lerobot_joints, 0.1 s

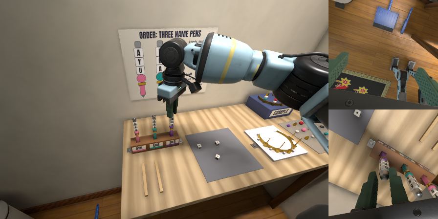R joints 136 31 -94 83 101 -95 -166, 581 -174 170, 0 0 -100, -62 79 0, 19. L joints -1 125 43 98 119 -89 30, 489 381 246, 0 0 -100, 0 -100 0, 110. Torso joints 329. Base. Head -18 36. Camera 222 -27 465, 77 -25 -59, -31 -95 0
{"right_j1.pos": 135.5, "right_j2.pos": 30.9, "right_j3.pos": -93.7, "right_j4.pos": 83.1, "right_j5.pos": 100.8, "right_j6.pos": -94.7, "right_j7.pos": -166.0, "right_grip.pos": 18, "left_j1.pos": -1.1, "left_j2.pos": 125.0, "left_j3.pos": 42.7, "left_j4.pos": 98.3, "left_j5.pos": 118.8, "left_j6.pos": -89.3, "left_j7.pos": 30.2, "left_grip.pos": 100, "t1.pos": 329.2, "forward.pos": 0.0, "left.pos": 0.0, "turn_left.pos": 0.0, "pan.pos": -18.0, "tilt.pos": 36.1}

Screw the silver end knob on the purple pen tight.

{"right_j1.pos": 135.6, "right_j2.pos": 30.9, "right_j3.pos": -93.7, "right_j4.pos": 83.0, "right_j5.pos": 101.0, "right_j6.pos": -94.7, "right_j7.pos": -147.4, "right_grip.pos": 7, "left_j1.pos": -1.1, "left_j2.pos": 125.0, "left_j3.pos": 42.7, "left_j4.pos": 98.3, "left_j5.pos": 118.8, "left_j6.pos": -89.3, "left_j7.pos": 30.2, "left_grip.pos": 100, "t1.pos": 329.2, "forward.pos": 0.0, "left.pos": 0.0, "turn_left.pos": 0.0, "pan.pos": -18.0, "tilt.pos": 36.1}
